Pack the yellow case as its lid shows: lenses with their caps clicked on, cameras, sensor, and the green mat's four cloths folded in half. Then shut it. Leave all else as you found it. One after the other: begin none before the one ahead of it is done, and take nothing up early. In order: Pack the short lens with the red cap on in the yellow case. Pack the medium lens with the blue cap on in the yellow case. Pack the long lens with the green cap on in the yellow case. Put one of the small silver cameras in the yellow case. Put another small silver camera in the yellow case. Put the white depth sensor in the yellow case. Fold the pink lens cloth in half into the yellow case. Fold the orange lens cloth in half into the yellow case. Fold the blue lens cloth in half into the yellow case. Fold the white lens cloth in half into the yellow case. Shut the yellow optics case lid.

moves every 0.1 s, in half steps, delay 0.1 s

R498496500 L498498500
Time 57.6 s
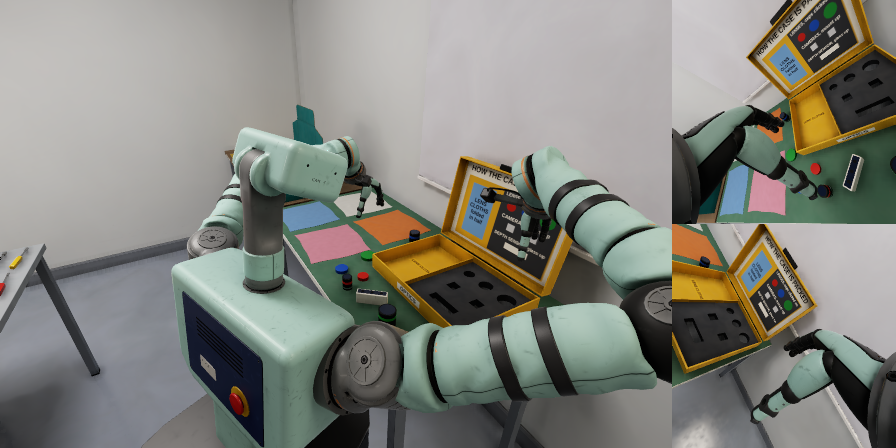C527 R594592407500600500568500574081t513490603i518589604m503590605e575559315 L521603480500600499433500426081t513510603i518411604m503410605e438579491

B502502495
B508506483
R498498501 B515511467
L499500506 B522515452
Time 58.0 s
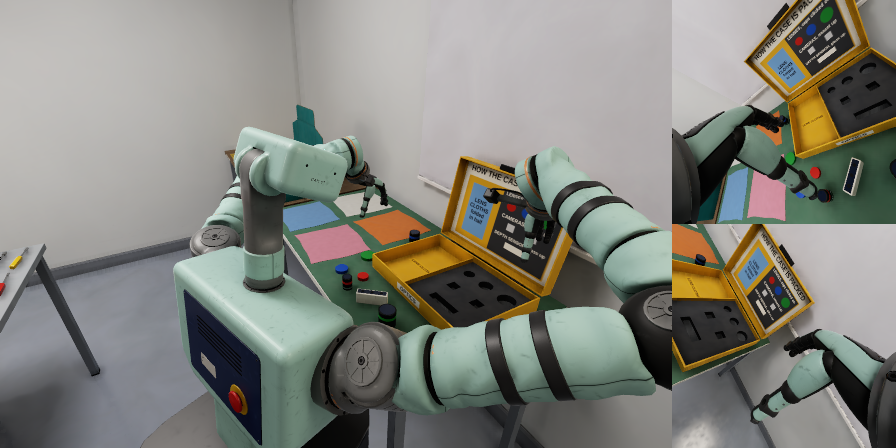C527 R596592403500600500571500570081t513490603i518589604m503590605e573559314 L527603480500600500429500430081t513510603i518411604m503410605e445579497

B528518441
R499498504 B531521435
B531521434
B530520437
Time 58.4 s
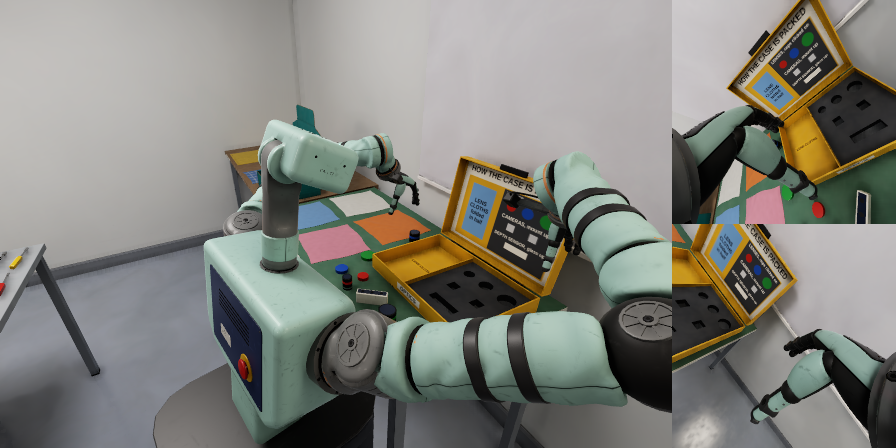C527 R603592394500600500582500557081t513490603i518589604m503590605e567559310 L548604482500600499418499442081t513510603i518411604m503410605e466579509

B526518444
B520514456
B513509472
B505504488
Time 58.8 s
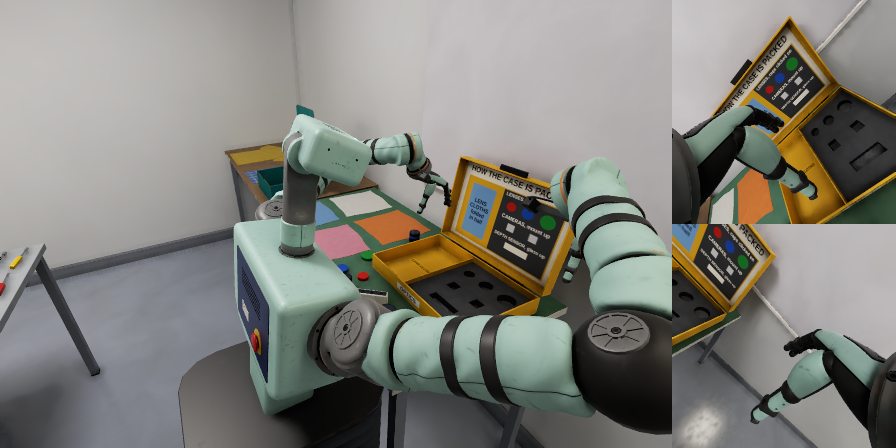C527 R608592384500600500590500543081t513490603i518589604m503590605e557559305 L568603480499600499410499456081t513510603i518411604m503410605e494579520

hold
hold
hold
hold
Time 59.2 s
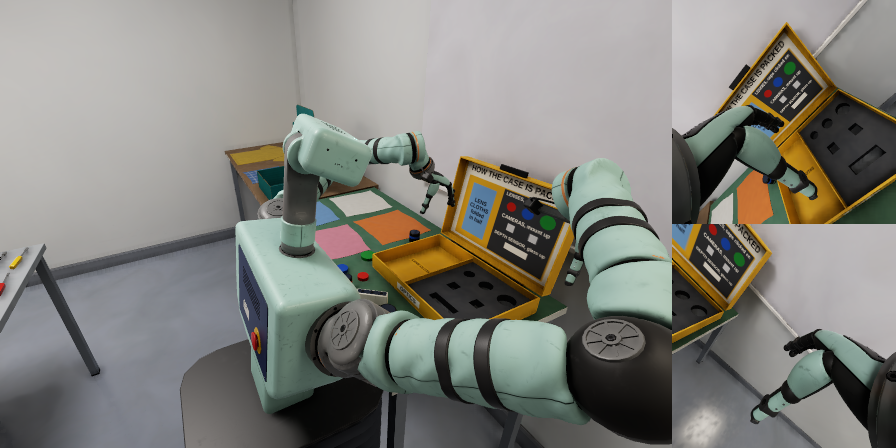C527 R607592383500600500590500543081t513490603i518589604m503590605e557559305 L567603478500600500410500456081t513510603i518411604m503410605e495579520

hold
hold
hold
hold
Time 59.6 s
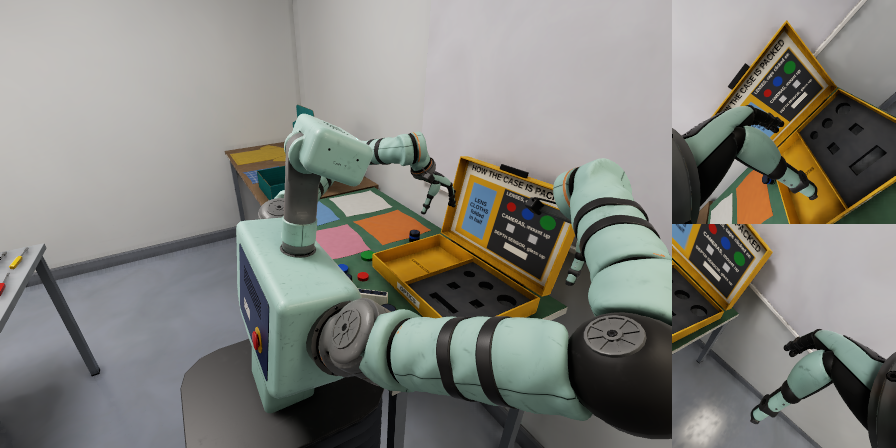C527 R608592383500600500590500543081t513490603i518589604m503590605e557559305 L568603479500600499410499456081t513510603i518411604m503410605e495579520

L491502502500502500500t500495501i500505501m500506500
L486510509500506500500t500489501i500511501m500511500
L475518519500512500500t500489501i500512501m500512500
L460528527500518500500t500495500i500504500m500505500
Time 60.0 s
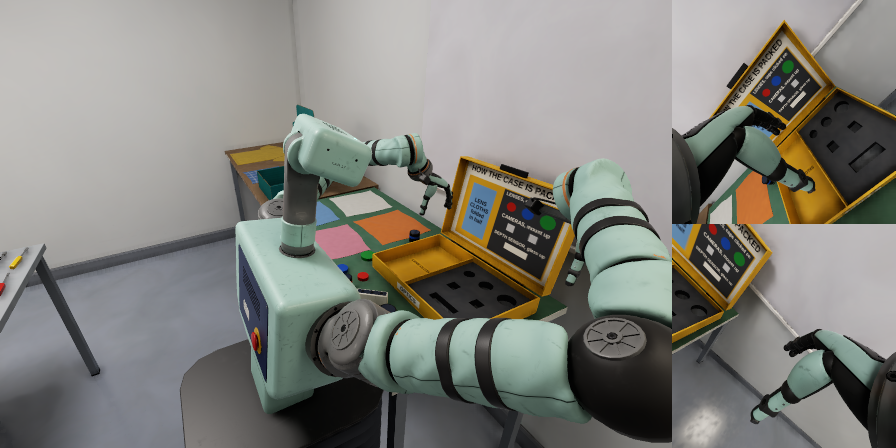C527 R608592383500600500590500543081t513490603i518589604m503590605e557559305 L566605480500600500409499459071t513503605i518420606m503419605e493580521

L448538535500524500500t500496500i500504500m500505500
L441544539500528500500t500497500i500501500m500501500
L439548541500530500500t500487500i500508500m500505500
L439548541500530500500t500498500i500501500m500501500
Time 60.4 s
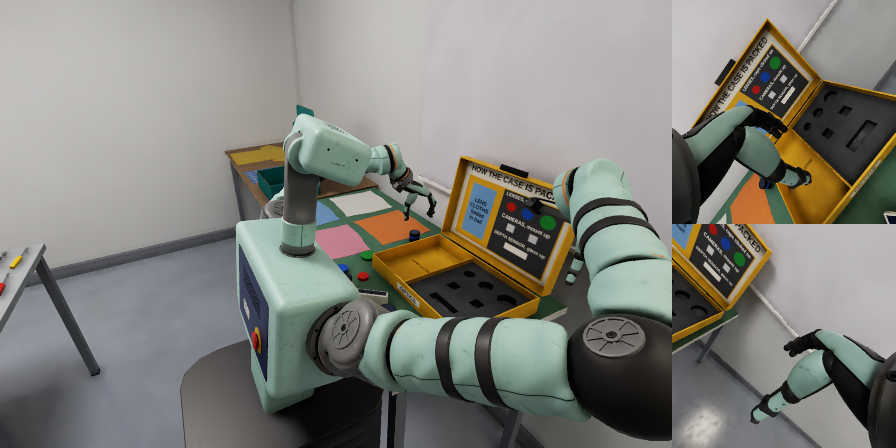C527 R608592383500600500590500543081t513490603i518589604m503590605e557559305 L555614488500600500403500477060t513497605i518424606m503424605e479588528

L439548541500530502500t500490500i500507500m500505500
L439550541500530502500t500504500i500498500m500499500
L438550543500530500500m500499500
L440548543500530500500
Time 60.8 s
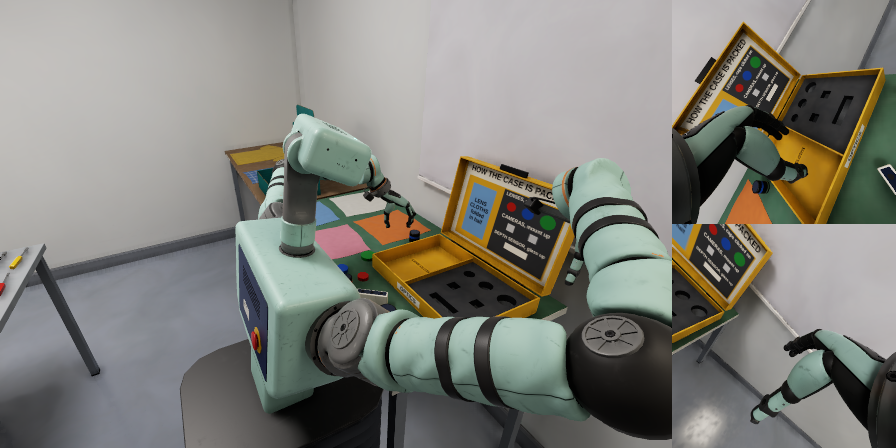C527 R608592383500600500590500543081t513490603i518589604m503590605e557559305 L541626497500600500400500500052t513492605i518428606m503426605e455592531

L439548541500530502500
L439550539500530502500
L444552536500528500500
L450554535500524500500
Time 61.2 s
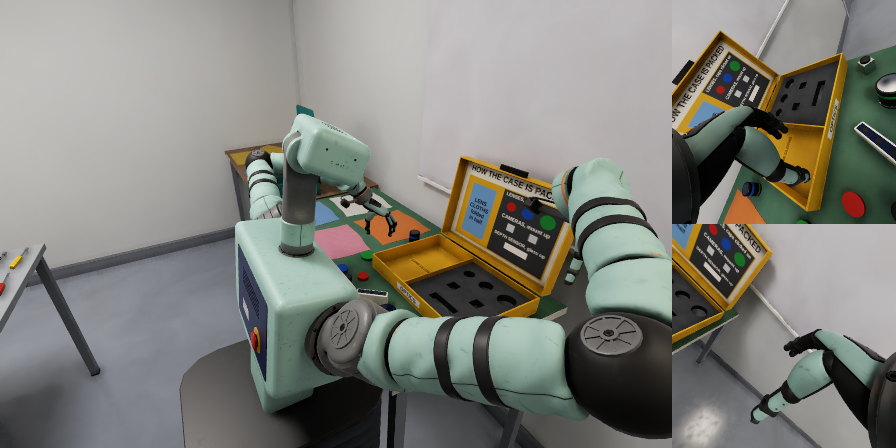C527 R608592383500600500590500543081t513490603i518589604m503590605e557559305 L528637506500600499403500523057t513495605i518426606m503425605e436582525

L457558533502522500500
L463562526502520500500
L469568519500514500500
L476572515500510500500
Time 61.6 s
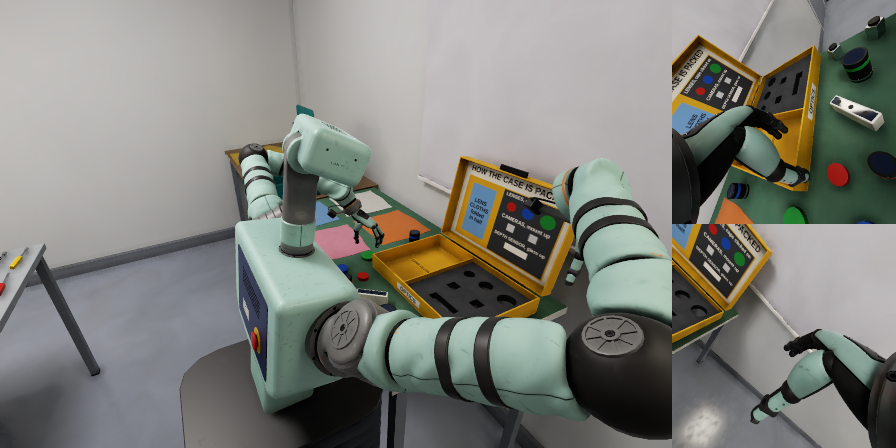C527 R608592383500600500590500543081t513490603i518589604m503590605e557559305 L520651513500600500407500537057t513495605i518426606m503425605e433576522

L484576508502508500500
L489578503
L494570501
L498556500
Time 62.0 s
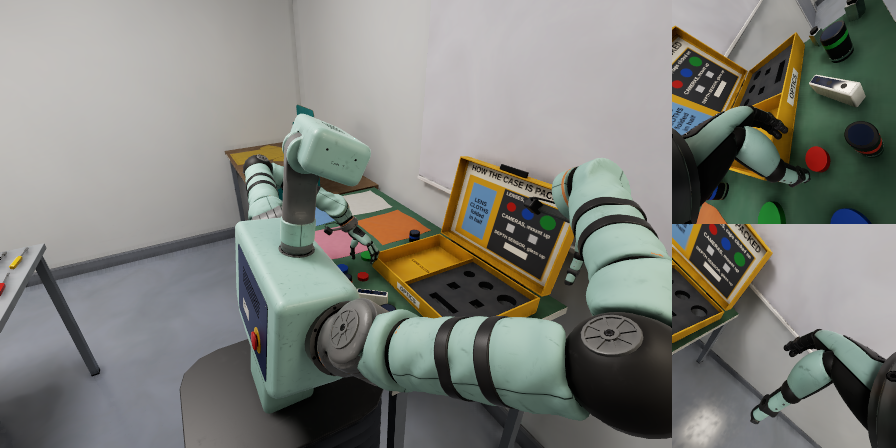C527 R608592383500600500590500543081t513490603i518589604m503590605e557559305 L517669514500600499409500541057t513495605i518426606m503425605e434586526

R499498498 L499538498
L499520498
L499508498500502500500
hold
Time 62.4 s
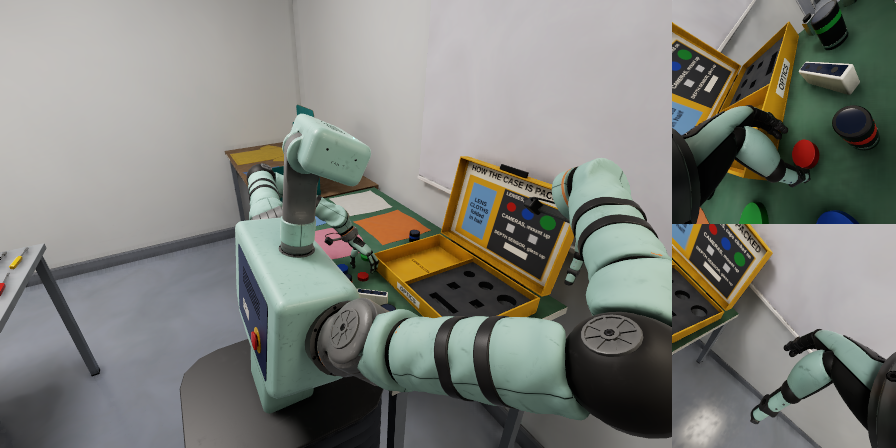C527 R608592383500600500590500543081t513490603i518589604m503590605e557559305 L517677514500600500409500542057t513495605i518426606m503425605e435594528

hold
L498496500
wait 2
L499500498
L499504498
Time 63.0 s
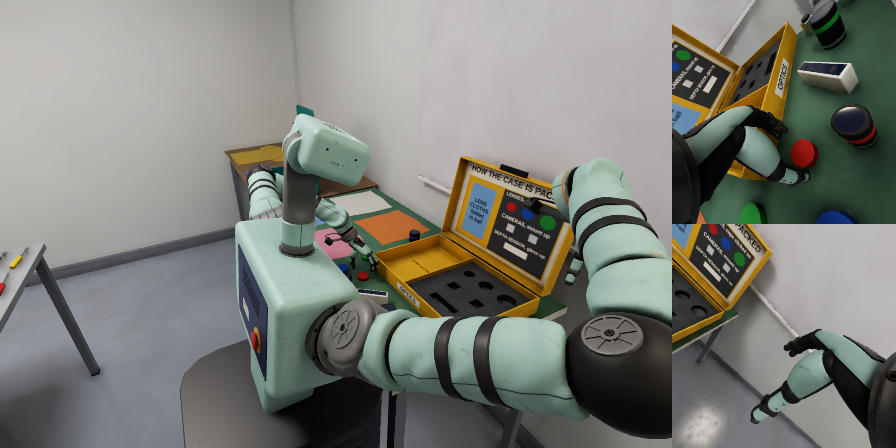C527 R608592383500600500590500543081t513490603i518589604m503590605e557559305 L517677514500600500409500542057t513495605i518426606m503425605e435594528

L499512498
L499518496500500498500
L499520494
L501518496
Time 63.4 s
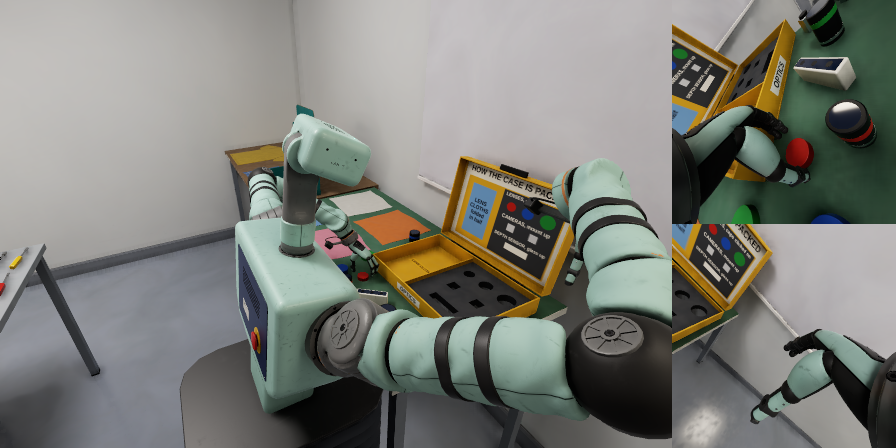C527 R608592383500600500590500543081t513490603i518589604m503590605e557559305 L517681514500600500409500542057t513495605i518426606m503425605e435598528

L501514496
L499508498
hold
hold
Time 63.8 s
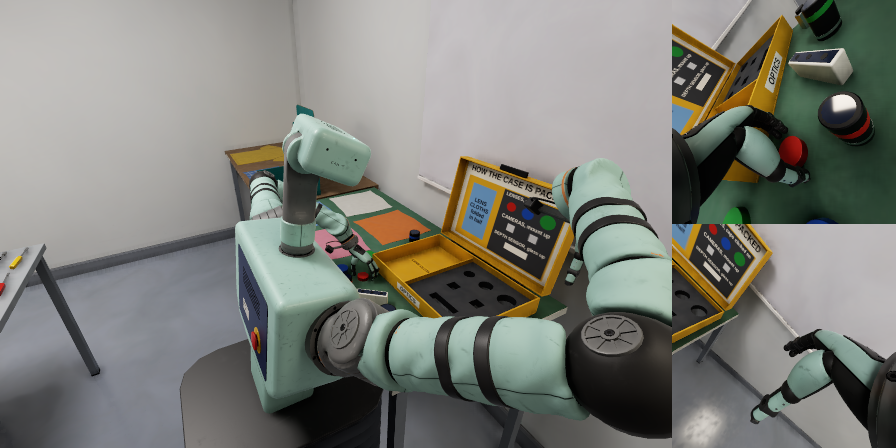C527 R608592383500600500590500543081t513490603i518589604m503590605e557559305 L517684514500600500409500542057t513495605i518426606m503425605e436600528

hold
hold
hold
L499494498
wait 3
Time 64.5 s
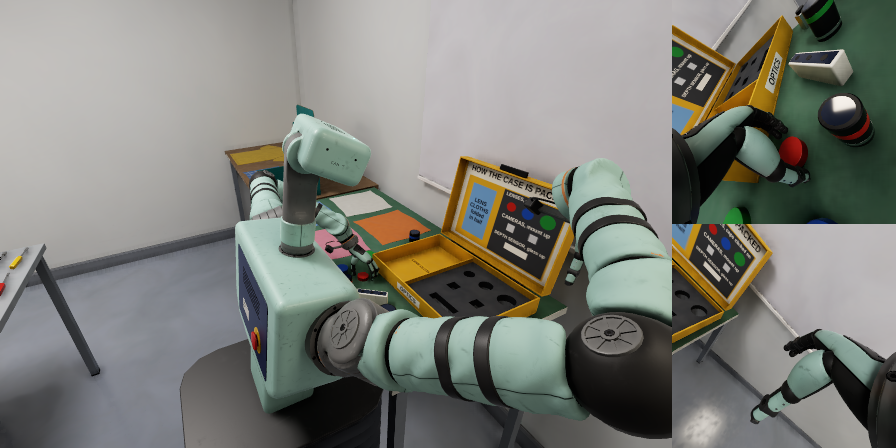C527 R608592383500600500590500543081t513490603i518589604m503590605e557559305 L517684513500600500409501542057t513495605i518426606m503425605e436600528

Lt500496500i500504500m500506500
Lt500490500i500509500m500511500
Lt500489500i500510500m500512500
Lt500490500i500509500m500505500
Lt500497500m500504500
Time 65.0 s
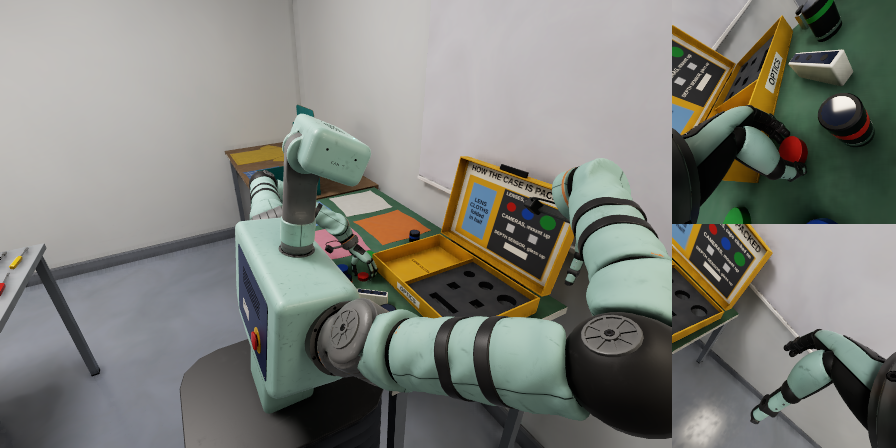C527 R608592383500600500590500543081t513490603i518589604m503590605e557559305 L517684513500600500409501542038t513486605i518435606m503436605e436600528

Lt500497499i500503499
Lt501486497i500510498m500506498
Lt502475493i499515496m500509497
hold
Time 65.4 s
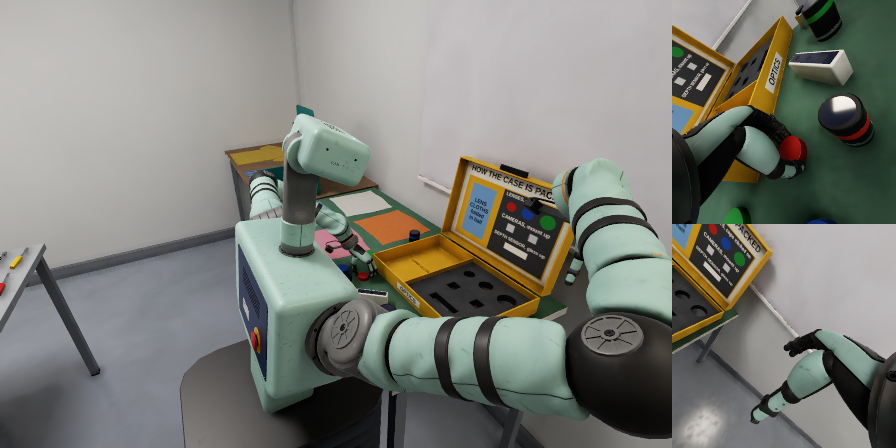C527 R608592383500600500590500543081t513490603i518589604m503590605e557559305 L517684513500600500409501542034t513484604i518438605m503438605e436600528

Li499515496m500510498
Lt501480495i500514497m501509498
Lt500483496i500512497m501508498
Lt500485497i500510498m501507498
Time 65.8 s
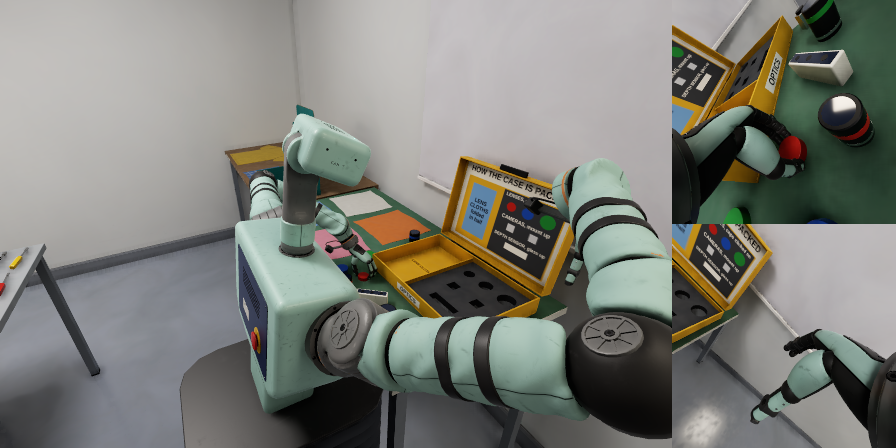C527 R608592383500600500590500543081t513490603i518589604m503590605e557559305 L517684513500600500409501542033t513484604i518439605m503438605e436600528

Lt500488498i499508499m500506499
Lt500490498i499507499m500505499
Lt500491498i500506499
Lt500492499i500505499m501504499
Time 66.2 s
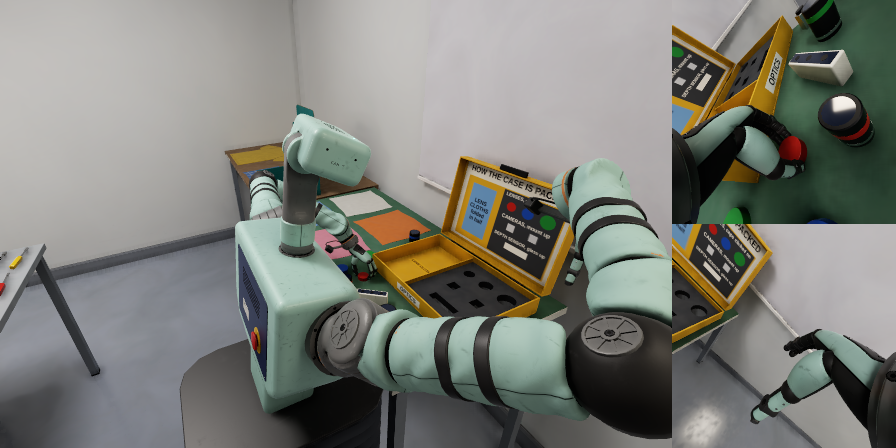C527 R608592383500600500590500543081t513490603i518589604m503590605e557559305 L517683513500600500409501542034t513485604i518439605m503438606e436600528

L498494500t500484497i500509498m501506498
L499490498t502474493i499516496m501510497
L499482498t502470490i499519494m500511496
L498470500t503469490m500512496
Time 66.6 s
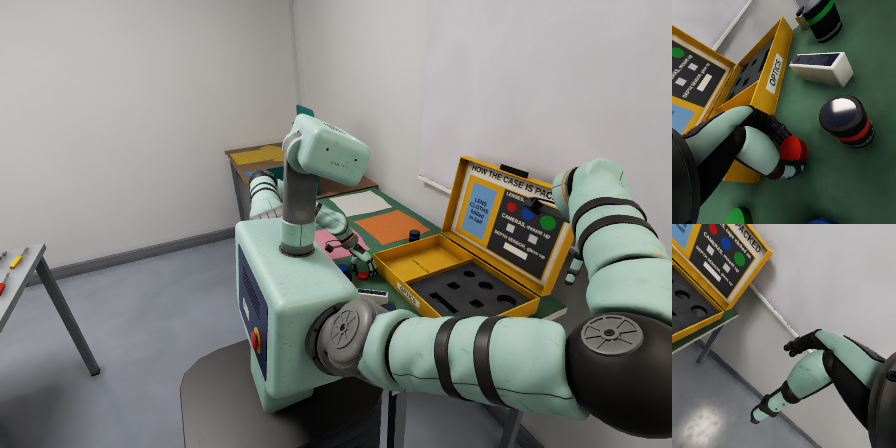C527 R608592383500600500590500543081t513490603i518589604m503590605e557559305 L517682513500600500409501542032t513484604i518439605m504438605e436598528

L498460500i499519494
L497452497
L492454492
L485460486
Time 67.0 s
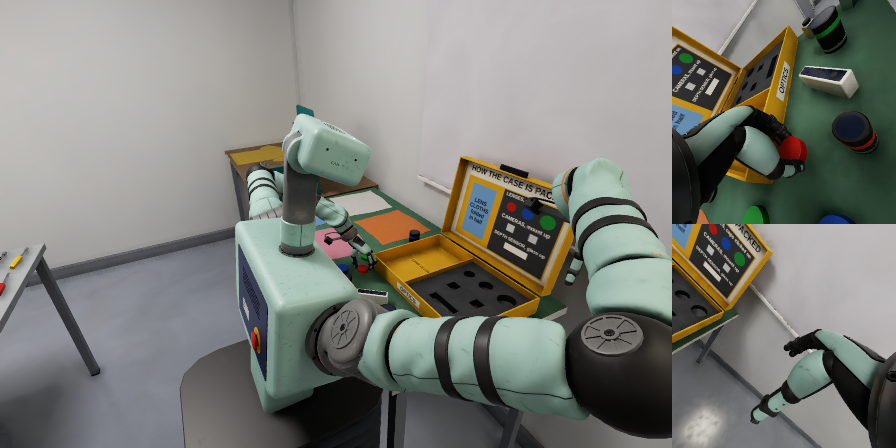C527 R608592383500600500590500543081t513490603i518589604m503590605e557559305 L517674513501600500409501542032t513484604i518440605m503439605e435593527

L476472480
L468484472500500500500
L463492466
L460496463
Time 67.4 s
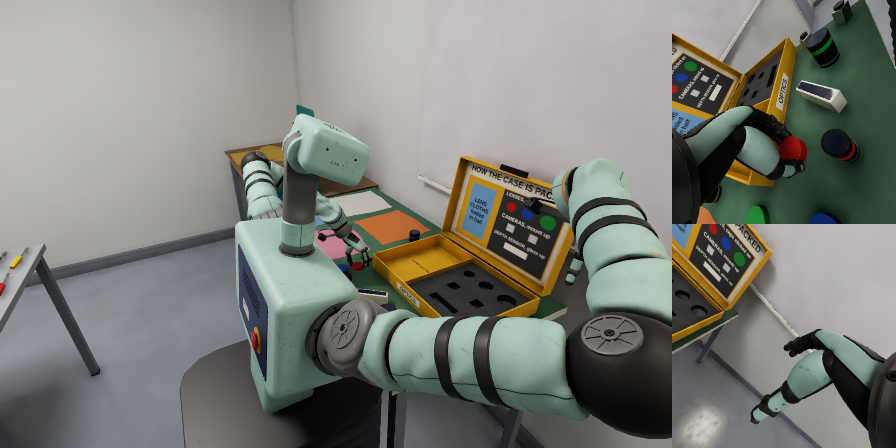C527 R608592383500600500590500543081t513490603i518589604m503590605e557559305 L510669507501600500409500542032t513484604i518440605m503439605e433580523

L463500464
L468500470
L476500480
L485500486
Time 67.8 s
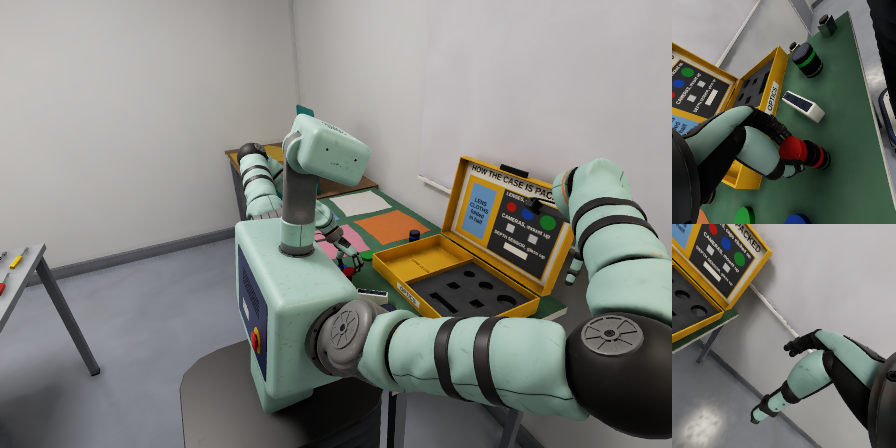C527 R608592383500600500590500543081t513490603i518589604m503590605e557559305 L504669501501600500409500542032t513484604i518440605m503439605e432575521

L492498492
L495498497
hold
hold
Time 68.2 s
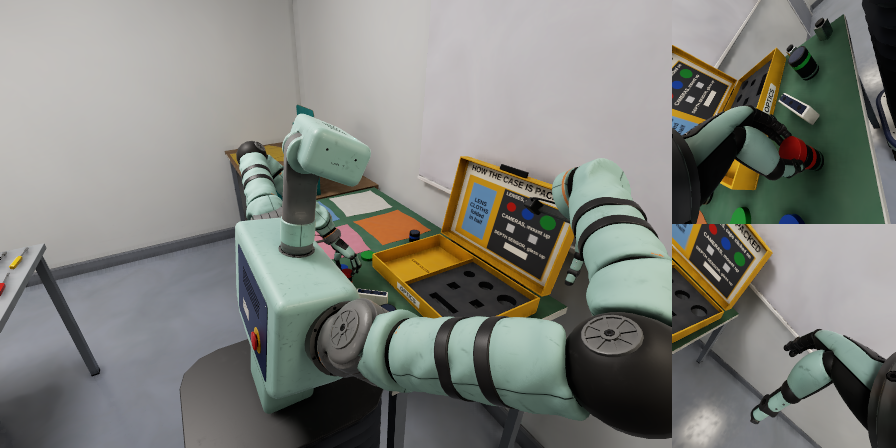C527 R608592383500600500590500543081t513490603i518589604m503590605e557559305 L503670500501600500409500542032t513484604i518440605m503439605e432573521

hold
L499498498507500498500
L497500495511500497500
L499500494509500496500
L501502494505500495500
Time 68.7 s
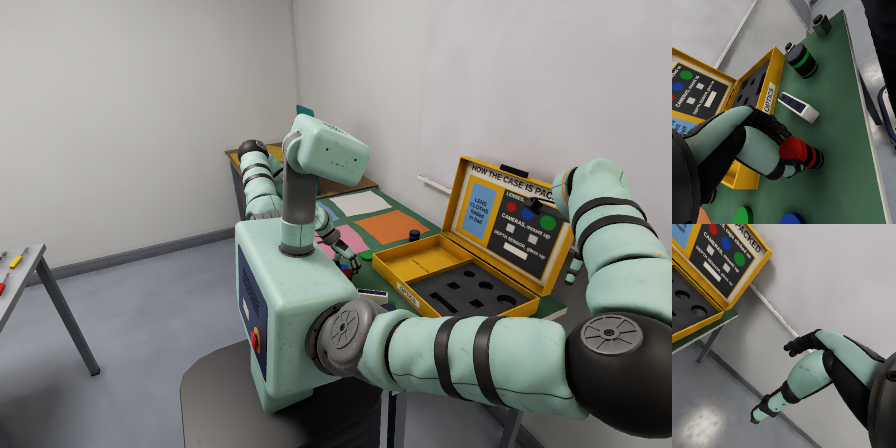C527 R608592383500600500590500543081t513490603i518589604m503590605e557559305 L503670500502600504409500542032t513484604i518440605m503439605e434572520

L499504498
L498504500
L499504498
L499504498
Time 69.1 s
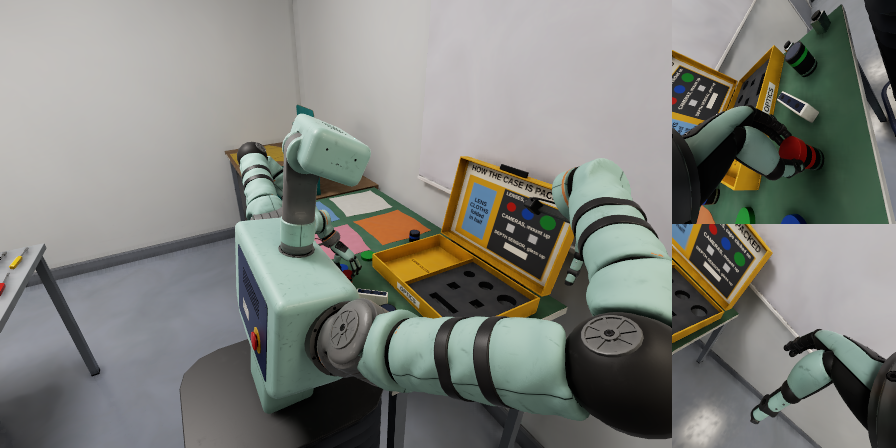C527 R608592383500600500590500543081t513490603i518589604m503590605e557559305 L503672500504600506409501542032t513484604i518440605m503439605e432575521

L499504498502500500500
L499506498
L498506500
L496506499
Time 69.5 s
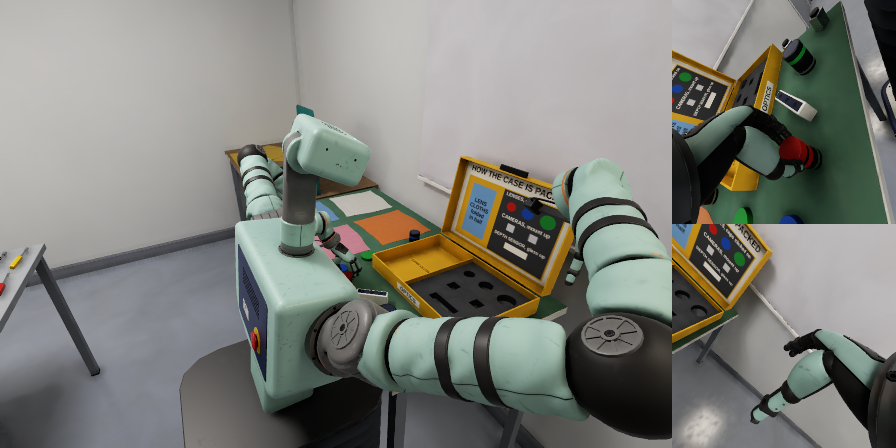C527 R608592383500600500590500543081t513490603i518589604m503590605e557559305 L503673500503600507409500542032t513484604i518440605m503439605e432577522

L497506497
L499504498
L499506498
L499508498
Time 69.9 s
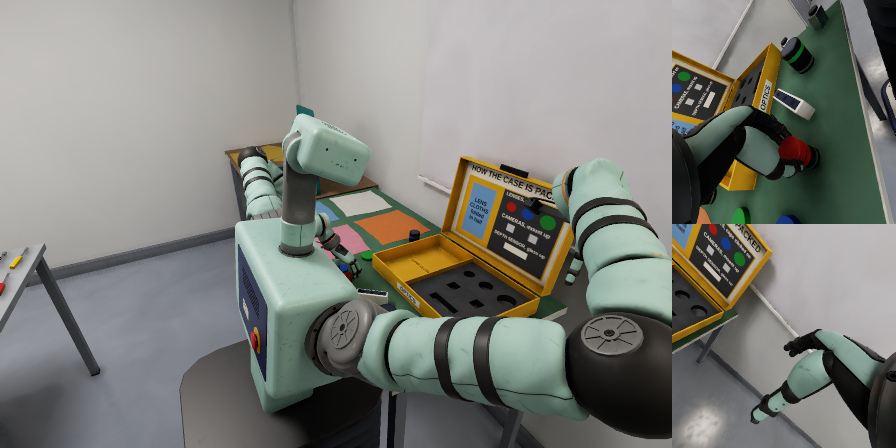C527 R608592383500600500590500543081t513490603i518589604m503590605e557559305 L503674500504600507409500542032t513484604i518440605m503439605e432579523

L498508500
L498508500
hold
hold
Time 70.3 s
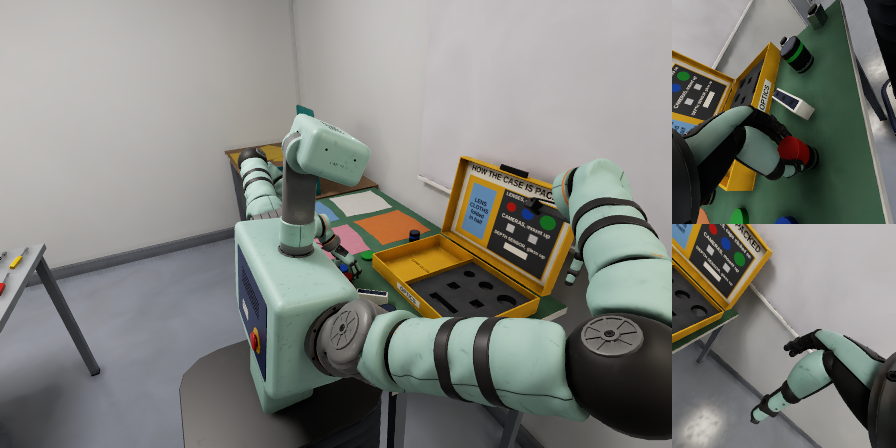C527 R608592383500600500590500543081t513490603i518589604m503590605e557559305 L503675500504600507409500542031t513484604i518441605m503439605e432579523

L498508500
L498510501
L498512501
hold
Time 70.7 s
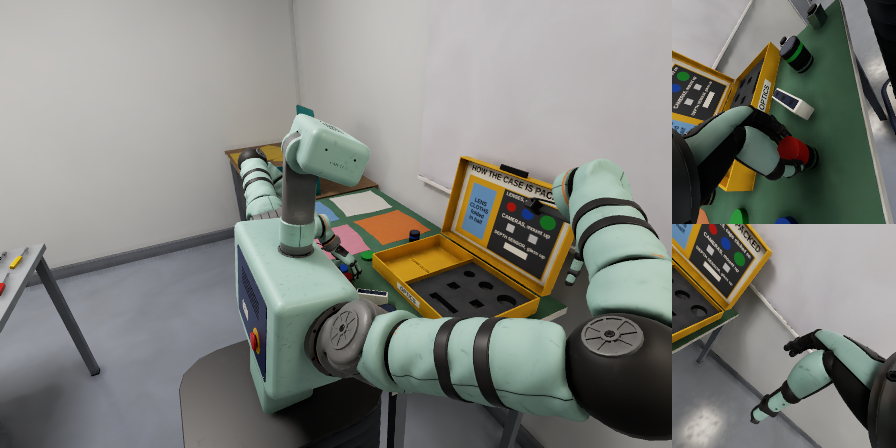C527 R608592383500600500590500543081t513490603i518589604m503590605e557559305 L503675500504600507409501542031t513484604i518441604m503440604e432580523

L498512501
L498512501
hold
hold
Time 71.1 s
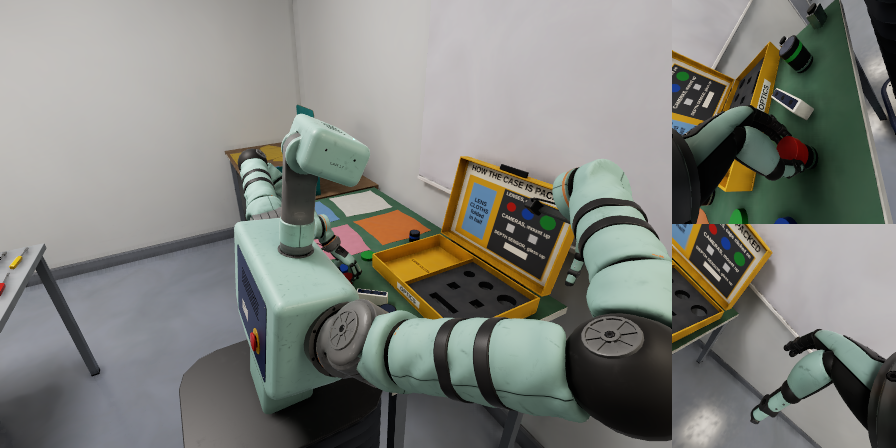C527 R608592383500600500590500543081t513490603i518589604m503590605e557559306 L503675500504600507409500542031t512484604i518441604m503440604e432580523

L498506501
L498502501
L498498501
L498494501
L498490500
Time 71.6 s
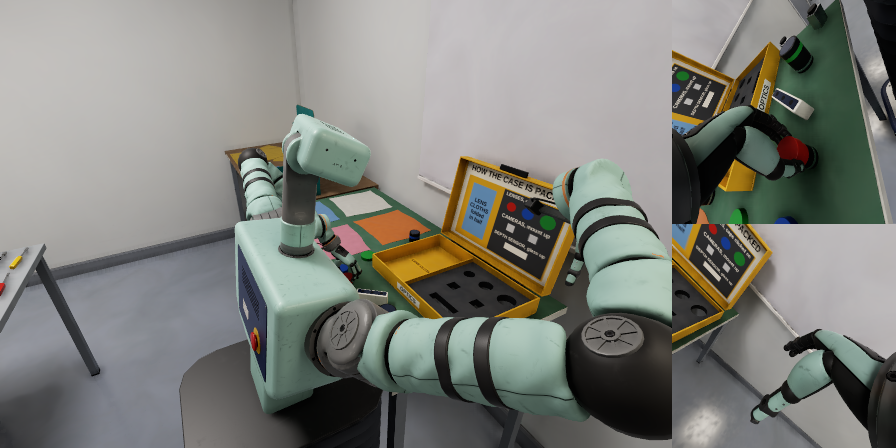C527 R608592383500600500590500543081t513490603i518589604m503590605e557559305 L503675500504600507409500542031t513484604i518441605m503439605e432579523

L497486497t502473492i499516496m501510497
L497486497t502479495i499513497m501509498
L499488498
L499492498
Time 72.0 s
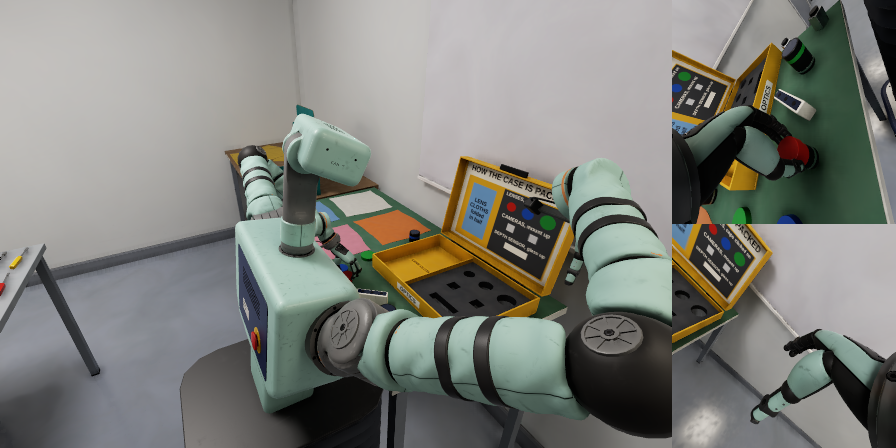C527 R608592383500600500590500543081t513490603i518589604m503590605e557559305 L503673500503600507409500542032t513484604i518441605m503439605e432576522

hold
hold
hold
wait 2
L497490497
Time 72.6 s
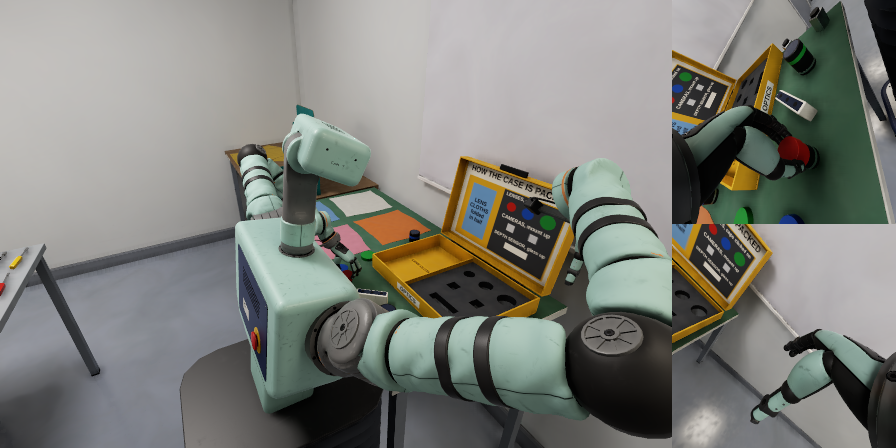C527 R608592383500600500590500543081t513490603i518589604m503590605e557559305 L503672500503600507409500542032t513485605i518441605m503439605e432576522

L499482498
L499470498e499472487
L499456498t501476494e503454478
L500446500t502473493i499515496m500510497e501450471
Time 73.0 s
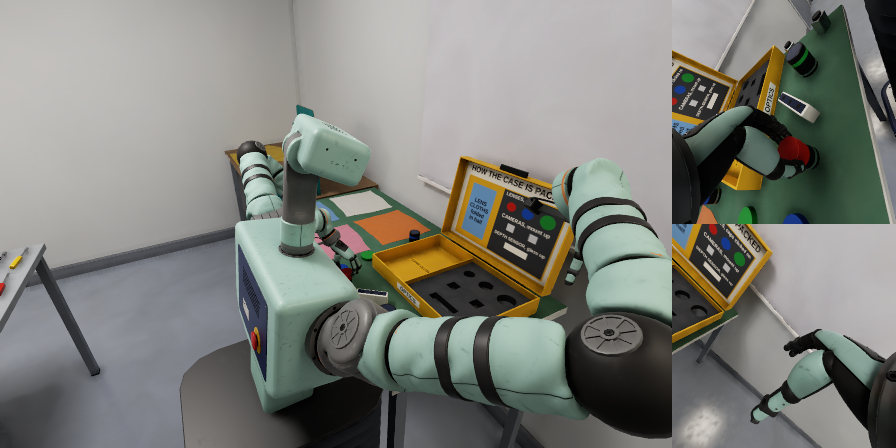C527 R608592383500600500590500543081t513490603i518589604m503590605e557559305 L503668500503600507409500542032t513485605i518441605m503439605e433569518

L504442499500498500500t502470490i499518494m500511496e482466473
L515442497500496500500t502470490m501512496e480482479
L527446498500494500500e497486489
L545460501498492500500e521496505
